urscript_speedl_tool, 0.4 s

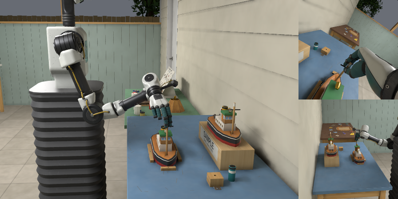R 79 399 1195, 22 94 -28, 11 -31 -95, 1, tips 15 36 124, 24 52 125, 6 52 126, -10 42 60, -22 41 54. Base. Camera 577, 0 24 97, 100 -1 0

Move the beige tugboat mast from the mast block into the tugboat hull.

speedl(in_tool([-0.005, -0.005, 0.026, 0.00, -0.01, 0.03]), a=5)
rq_move(255)
set_thumb([0.000, 0.000, 0.000])
set_index([0.000, 0.000, 0.000])
set_middle([0.000, 0.000, 0.000])
set_ring([0.000, 0.000, 0.000])
set_little([0.000, 0.000, 0.000])
set_base([0.000, 0.000, 0.000])
